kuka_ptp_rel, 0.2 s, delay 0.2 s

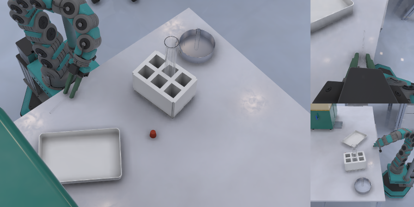R joints -25 -5 3 28 -44 32 103, 358 -106 775, 14 -63 -76, -98 -22 0, 20. Torso joints 183. Camera 1335 -492 2391, -38 33 -86, 64 77 1

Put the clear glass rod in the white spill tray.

PTP_REL {A1 -0.13, A2 0.01, A3 -0.08, A4 0.00, A5 0.13, A6 0.01, A7 0.07}
GRIP(9.8)
